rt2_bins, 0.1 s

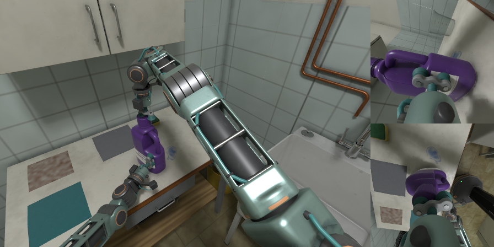R 697 -289 287, 0 0 -100, -90 -43 0, 0. L 645 -258 100, 53 -85 -1, 1 2 -100, 0. Camera 119 -52 713, 64 -48 -60, -60 -80 0

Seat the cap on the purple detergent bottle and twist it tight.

0 128 127 126 128 128 128 255 128 128 128 128 128 128 255
